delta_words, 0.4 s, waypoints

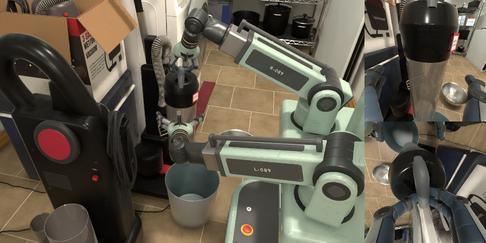R -9 558 1009, -21 91 36, -98 -21 -4, 17, tips 0 -21 144, 12 13 146, -12 12 146. L -10 706 916, 0 17 99, 100 0 0, 126, tips 0 86 139, 12 -85 140, -12 -85 140. Camera 1313, 0 63 78, 100 0 0

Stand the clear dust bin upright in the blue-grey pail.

R up 2 close 15t500533482i500472485m500475487 L down 12 away 73t500485507i500511506m500511506
